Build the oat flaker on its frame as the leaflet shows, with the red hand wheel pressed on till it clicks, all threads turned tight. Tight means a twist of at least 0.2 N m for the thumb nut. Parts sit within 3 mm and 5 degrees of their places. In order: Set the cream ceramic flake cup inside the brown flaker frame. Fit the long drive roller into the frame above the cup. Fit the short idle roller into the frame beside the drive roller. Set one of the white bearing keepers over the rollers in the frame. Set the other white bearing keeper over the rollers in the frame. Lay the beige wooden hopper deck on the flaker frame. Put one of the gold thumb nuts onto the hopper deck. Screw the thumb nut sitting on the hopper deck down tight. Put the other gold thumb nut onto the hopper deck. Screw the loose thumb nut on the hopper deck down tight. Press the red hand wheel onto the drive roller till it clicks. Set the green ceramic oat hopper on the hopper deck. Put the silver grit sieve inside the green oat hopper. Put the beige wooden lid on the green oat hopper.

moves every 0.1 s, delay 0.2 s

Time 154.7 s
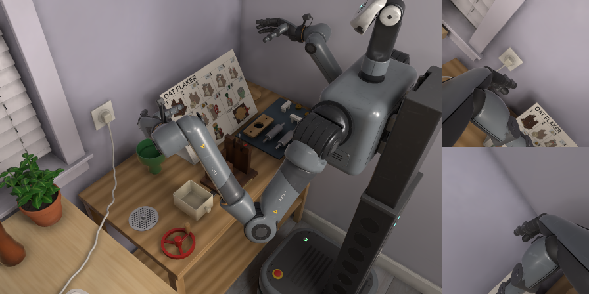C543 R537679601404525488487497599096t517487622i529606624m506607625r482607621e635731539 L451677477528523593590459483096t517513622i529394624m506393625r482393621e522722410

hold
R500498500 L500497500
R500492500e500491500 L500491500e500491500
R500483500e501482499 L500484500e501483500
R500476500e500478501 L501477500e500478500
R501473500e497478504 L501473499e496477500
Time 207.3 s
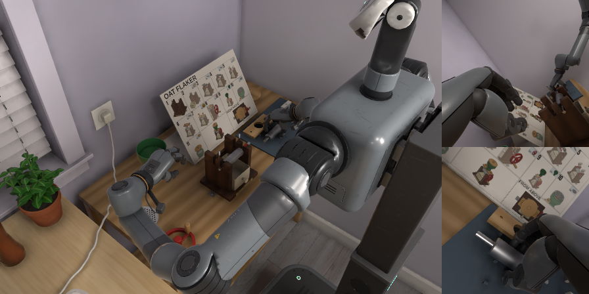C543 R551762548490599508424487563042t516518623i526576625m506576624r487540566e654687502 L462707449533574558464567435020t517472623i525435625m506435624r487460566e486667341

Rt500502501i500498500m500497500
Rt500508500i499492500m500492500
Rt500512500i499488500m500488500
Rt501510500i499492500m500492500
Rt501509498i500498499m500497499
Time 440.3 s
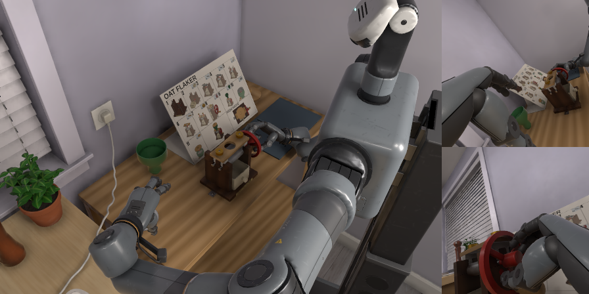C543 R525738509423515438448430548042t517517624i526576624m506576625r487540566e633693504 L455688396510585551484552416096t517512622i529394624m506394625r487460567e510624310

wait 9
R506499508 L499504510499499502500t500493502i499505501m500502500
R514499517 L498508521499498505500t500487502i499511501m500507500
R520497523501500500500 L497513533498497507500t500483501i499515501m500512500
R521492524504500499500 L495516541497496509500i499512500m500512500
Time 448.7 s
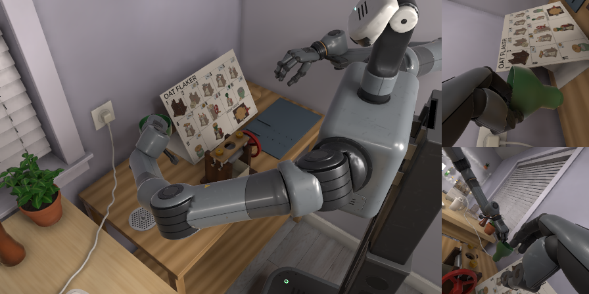C543 R551684530442577473431436467042t517517624i526576624m506576625r487540566e663645504 L437706487450577540462522410000t516460622i524447624m506444624r487458557e473650366

L524458498501517500500e500492492
L528466498501518500500
L532475498501518499500
L536484498500518499500
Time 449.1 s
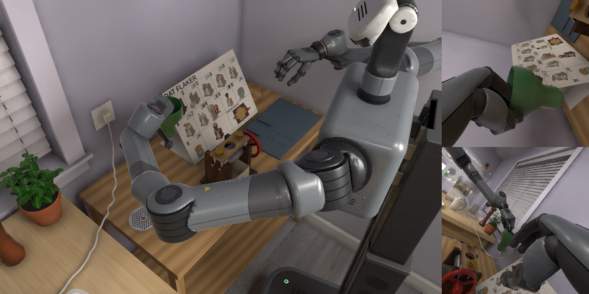C543 R551684530442577473431436467042t517517624i526576624m506576625r487540566e663645504 L446687487461577550441521422000t516460622i524447624m506444624r487458557e473646362

L539492498500518500500
L543498498500518499500t506472486r500499499
L545502498501517499500
L546507498501517499500
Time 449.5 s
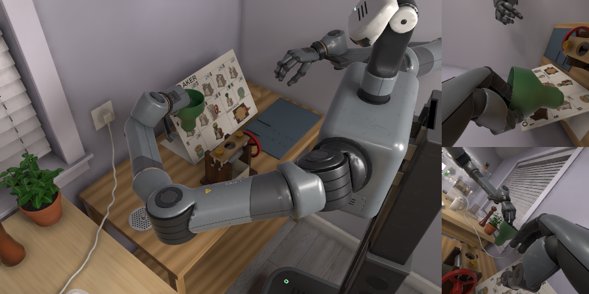C543 R551684530442577473431436467042t517517624i526576624m506576625r487540566e663645504 L463681487476577559423521440000t516460622i524447624m506444624r487458557e473647361

L545512499500515500500
L538519499500511500500
L529523499500507499500
L517522499500504499500
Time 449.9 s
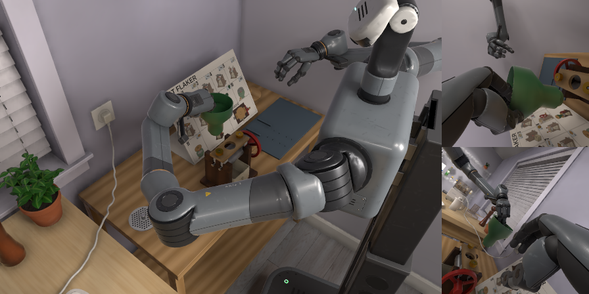C543 R551684530442577473431436467042t517517624i526576624m506576625r487540566e663645504 L483686486490577563411521460000t517460622i524447624m506444624r486457556e474651363

L507517499500502499500
L501509499
hold
hold
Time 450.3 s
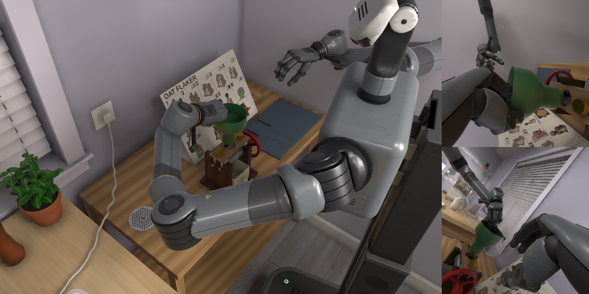C543 R551684530442577473431436467042t517517624i526576624m506576625r487540566e663645504 L489695486494577563409522465000t517460622i524446624m506444624r486457556e475655364

L500501499502500499500
L500504498503500498500
L500506497503500497500
L500506498
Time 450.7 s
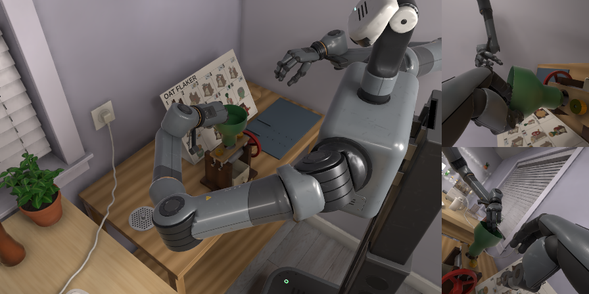C543 R551684530442577473431436467042t517517624i526576624m506576625r487540566e663645504 L489695486495576564409523465000t517460622i524446624m506444624r486457556e475657363

L500506499501500499500
L500506499501500499500
L500506499
L500506500
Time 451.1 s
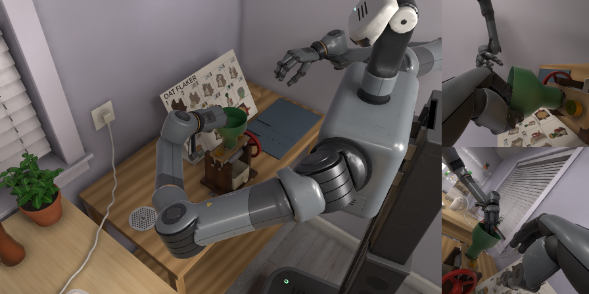C543 R551684530442577473431436467042t517517624i526576624m506576625r487540566e663645504 L489698485497575566410526466000t517460622i524446624m506444624r486457556e476661362

L500506500
L500505499
L501503499
hold
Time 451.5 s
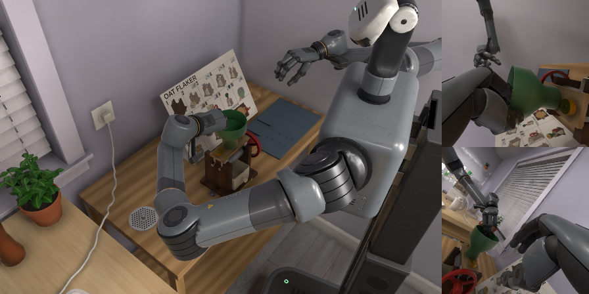C543 R551684530442577473431436467042t517517624i526576624m506576625r487540566e663645504 L489701485497575566410526466000t517460622i524446624m506444624r486457556e477662362

Lt507473486i499515493m500516491
hold
L500500500500500500500t505479491i499511495m500512494
Lt501492497i500504498m500504498
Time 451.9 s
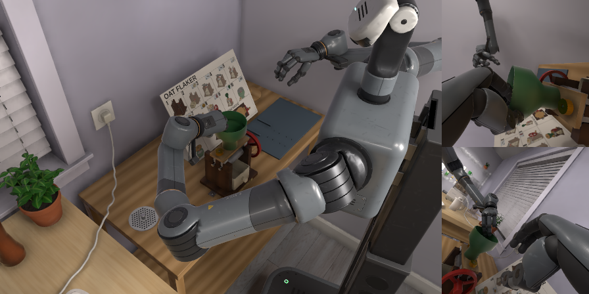C543 R551684530442577473431436467042t517517624i526576624m506576625r487540566e663645504 L489702485497575566410526466000t517460622i524447624m506444624r486457556e477662362

Lt499500500i500499500m500499500
Lt500501500i500499500m500499500
Lt500502500i500499500m500498500
Lt500502500i500498500m500498500
Lt500506500i501494500m500495500r500501502
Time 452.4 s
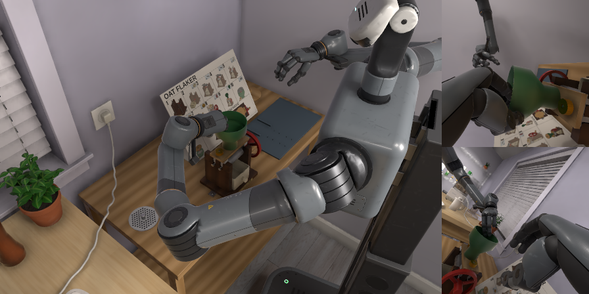C543 R551684530442577473431436467042t517517624i526576624m506576625r487540566e663645504 L490702485497575566410526466003t517463623i524444624m506442625r486457556e477662362

Lt500511501i501487500m500491500r500501505
L500500500i501489501r500501506
Li501494501r500501505
Lr500501505
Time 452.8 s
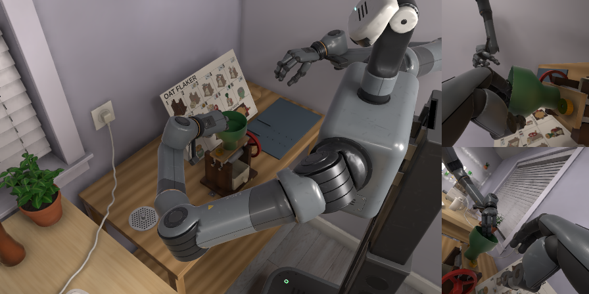C543 R551684530442577473431436467042t517517624i526576624m506576625r487540566e663645504 L489702485497575566410526466022t517472623i525433624m506434625r487458560e477662362

Lr500501504
Lr500501503
hold
Lr500500501
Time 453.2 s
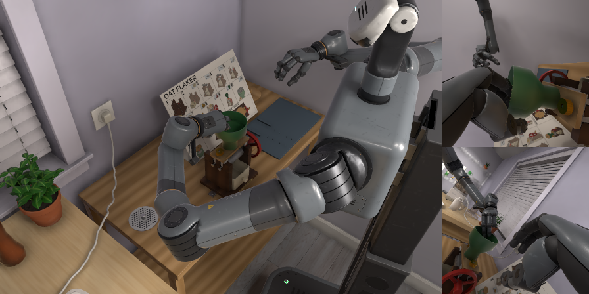C543 R551684530442577473431436467042t517517624i526576624m506576625r487540566e663645504 L489702485497575566410526466026t516474624i525432625m506432625r487460566e477662362

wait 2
L500493494
L501485487
L501480481
L501478479
L501481483
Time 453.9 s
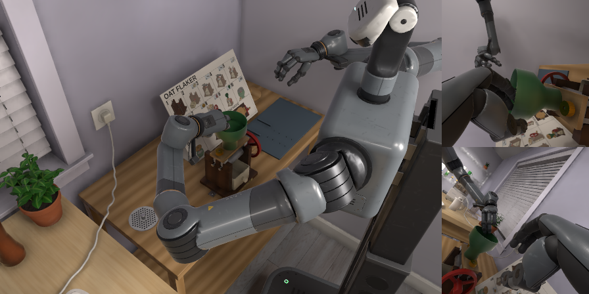C543 R551684530442577473431436467042t517517624i526576624m506576625r487540566e663645504 L490698482497575566410526466026t516474624i525432625m506432625r487460567e477659357

L501487488
L500494494
L500498499
hold
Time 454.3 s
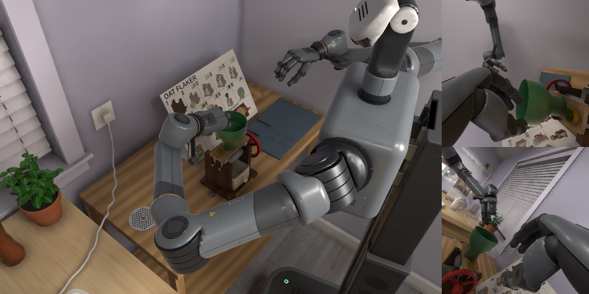C543 R551684529442577473431436467042t517517624i526576624m506576625r487540566e663645504 L490691475497575566410526466026t516474624i525432625m506432625r487460567e477655351

hold
hold
hold
L499500499
hold
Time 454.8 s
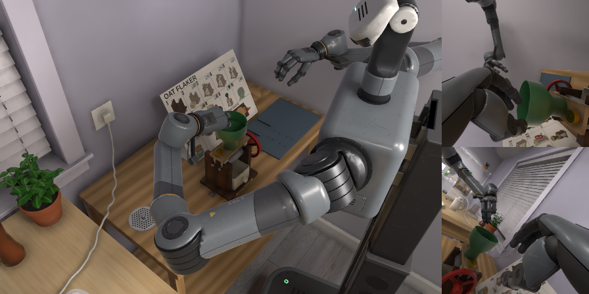C543 R551684530442577473431436467042t517517624i526576624m506576625r487540566e663645504 L490690475497575566410526466026t516474624i525432625m506432625r487460567e477655352

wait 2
Lt500502500i500498500
Lt500509502i501489502m500508494
Lt500523502i502476502m500519478
Lt500532499i503469499m500521464
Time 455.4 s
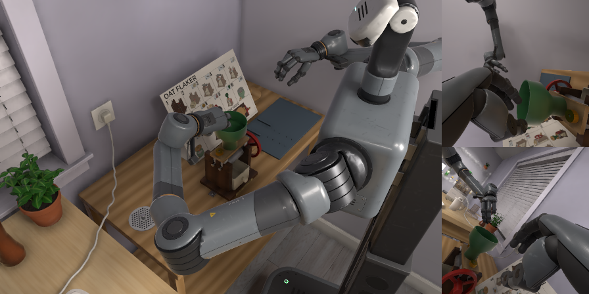C543 R551684530442577473431436467042t517517624i526576624m506576625r487540566e663645504 L490691475497575566410526466029t516477624i526428626m506434623r487460567e477655351

Lt501529496i503475496m500512463
Lm500505474
Lm500501489
Lm500502494
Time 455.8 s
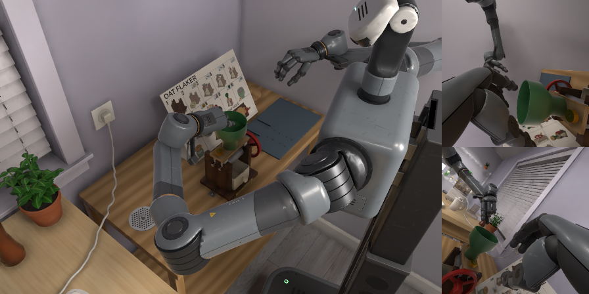C543 R551684530442577473431436467042t517517624i526576624m506576625r487540566e663645504 L490691475497575566410526466067t517510623i529398625m506455580r487460567e477655351

hold
hold
hold
hold
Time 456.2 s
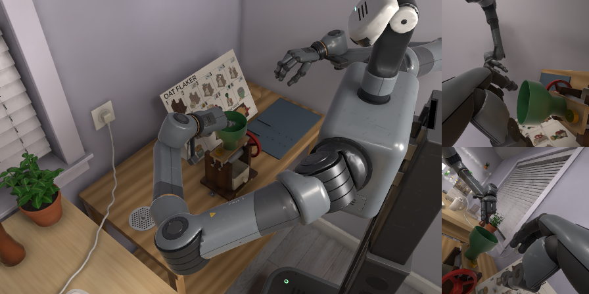C543 R551684530442577473431436467042t517517624i526576624m506576625r487540566e663645504 L490690475497575566410526466069t517513622i529399625m506457575r487460567e477655351

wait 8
L490501493503497500500t500489502i500502500
L480501487506493499500t499483502i499508500
L473501481507490499500t499483502i499509500
L470501479508487500500t500487500i499507499
L470501480509485500500t500488500i499507499
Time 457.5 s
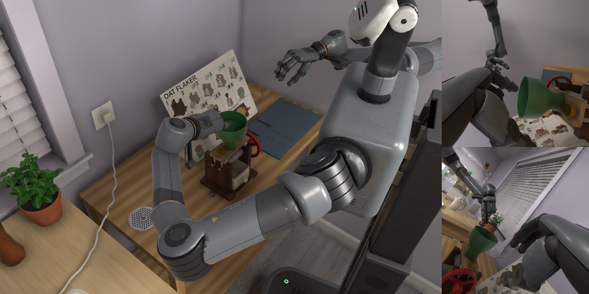C543 R551684530442577473431436467042t517517624i526576624m506576625r487540566e663645504 L484691471493571570412529461053t517501624i528405626m506457575r487460567e481658344

L471501482508483500500t500487500i499510500
L473501483507483500500t500487500i499511500
L474502484506483500500i499511500
L476505485505483500500t500494500i499511500
